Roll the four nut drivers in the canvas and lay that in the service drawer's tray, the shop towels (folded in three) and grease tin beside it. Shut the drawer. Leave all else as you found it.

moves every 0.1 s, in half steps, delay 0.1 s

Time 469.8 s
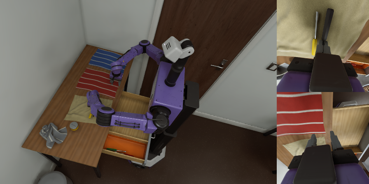C555 R491781459500600501599500487048e545727522 L453809408500600499599500484006e483704346

L500514500
L500510500500500500500
hold
L502504501
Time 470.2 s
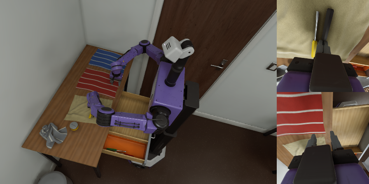C555 R491781459500600501599500487048e545727522 L453811407500600500599500485006e483706347

hold
L500500500
hold
hold
L500500500500500500510
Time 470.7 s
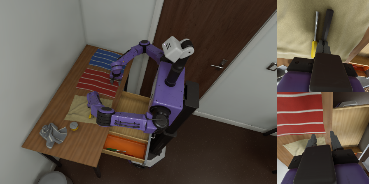C555 R491781459500600501599500487048e545727522 L453812408500600500599500485006e483706347

L500500500500500500507
hold
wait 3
L500496500
L500488500
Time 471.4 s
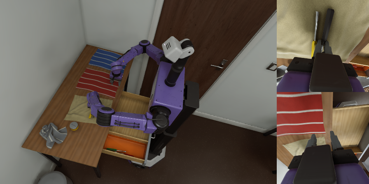C555 R491781459500600501599500487048e545727522 L453812408500600500599500485013e483706347

L501478498
L503468500
L504458498500502500500
L505454497500506500500e500476480
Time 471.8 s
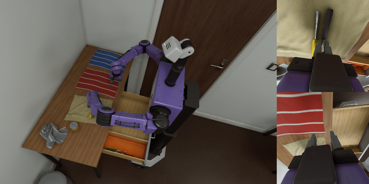C555 R491781459500600501599500487048e545727522 L453808407500600500599500485013e483704346

L509458492500510500500e501476476
L515468484501514498500
L526476470501522498500
L539480457500530500500
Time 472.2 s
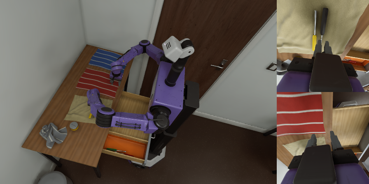C555 R491781459500600501599500487048e545726522 L455801406500600500598500479013e483699342

L550484443498536499500
L556486435498540499500
L558490429498542499500e515486425
L557492430500544500500
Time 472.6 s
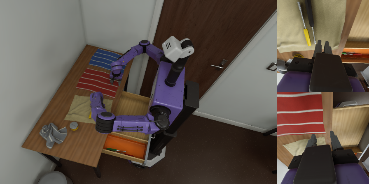C555 R491781459500600501599500487048e545726522 L463798397500600500591500459013e484694332

L552496434500542500500
L548498439498540499500
L543502442500538497500
L542504444500536497500
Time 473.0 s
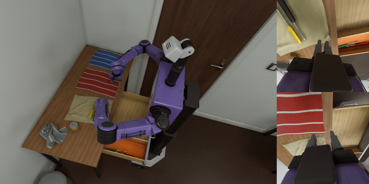C555 R491781458500600501599500487048e545726522 L473796385500600501577501437013e488692319

L540506445500536497500e524510443
L538508446498536496500e526512441
L538508446498538496500e526514447
L538510446499536494500
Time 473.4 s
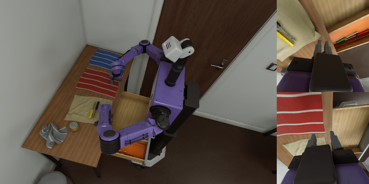C555 R491781459500600501599500487048e545727522 L480797375501600500561500421013e493693308

L538512446501536496500
L538514448501536496500
L541514448500536497500
L542516446500536497500
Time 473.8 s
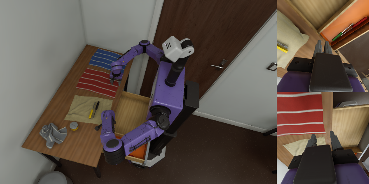C555 R491781459500600501599500487048e545726522 L487799365504600500541499409013e498695298

L542516446500536497500
L545518446500534500500e552528447
L550524443500536500500
L554532441502536501500
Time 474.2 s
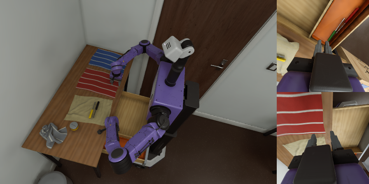C555 R491781459500600501599500487048e545726522 L494802355505600499519498402013e506698289

L556542442502536501500
L558552446502532501500
L550560455500526503500
L542564466500518503500
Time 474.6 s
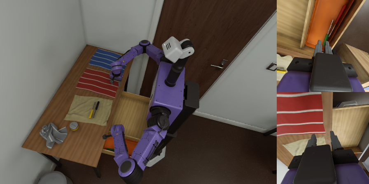C555 R491781458500600501599500487048e545727522 L504809345504600500497500400013e519706279

L531566476500510503500
L524568483500506503500
L515562487502504504500
L511552493502502504500
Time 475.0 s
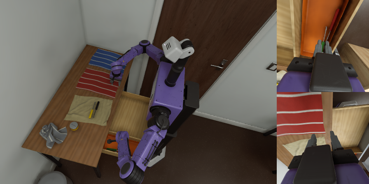C555 R491781459500600501599500487048e545727522 L511822339502600499488500401013e518709279

L505538497
L503524500
L503512500
hold
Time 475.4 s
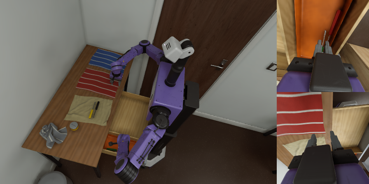C555 R491781458500600501599500487048e545727522 L512830338501600500487500401013e513712283

hold
hold
L498510499499500502500
L498522499
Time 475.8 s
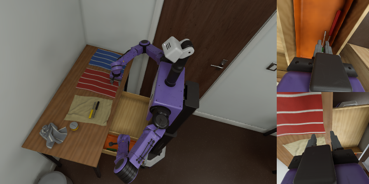C555 R491781459500600501599500487048e545727522 L512830338501600500487500401013e513712283

L498530499
L498528499
L498518499
hold
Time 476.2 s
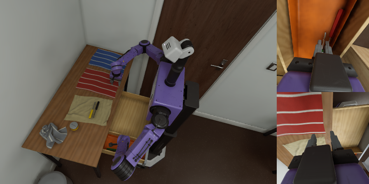C555 R491781459500600501599500487048e545727522 L512835338500600499487499401013e509714286

hold
hold
L502502501
L502508501502502501500
L500512500
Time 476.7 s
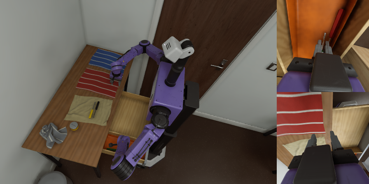C555 R491781459500600501599500487048e545727522 L512836338500600500487500401013e509715286

L500514500
L500512500
L502512501e499508502
L500512500e499512504
